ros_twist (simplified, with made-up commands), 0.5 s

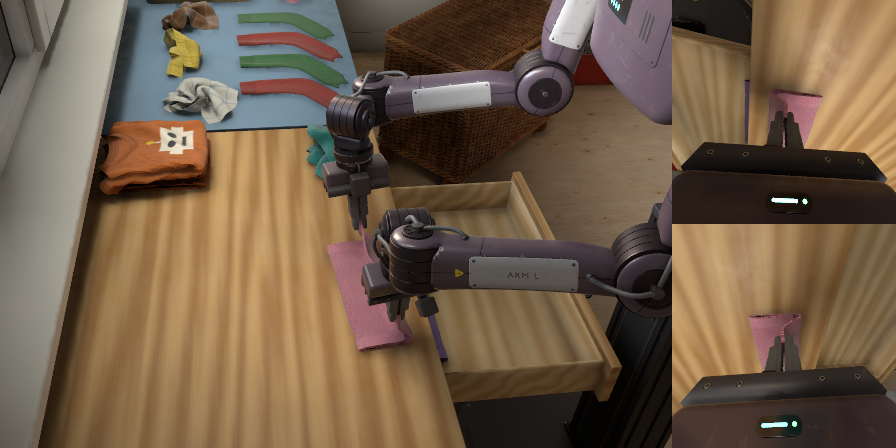R 439 -185 834, -9 16 -98, -99 -10 7, 3. L 415 40 830, -4 -19 -98, 99 11 -6, 3. Base. Camera 645 842 1717, -12 -75 -65, -99 13 3

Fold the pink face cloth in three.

right_twist: {linear: {x: 0.056, y: 0.006, z: -0.042}, angular: {x: -0.03, y: 0.47, z: 0.00}}
right_gripper: {position: 0.000}
left_twist: {linear: {x: 0.048, y: 0.000, z: -0.035}, angular: {x: -0.06, y: 0.49, z: 0.00}}
left_gripper: {position: 0.000}
cmd_vel: {linear: {x: 0.000, y: 0.000}, angular: {z: 0.000}}
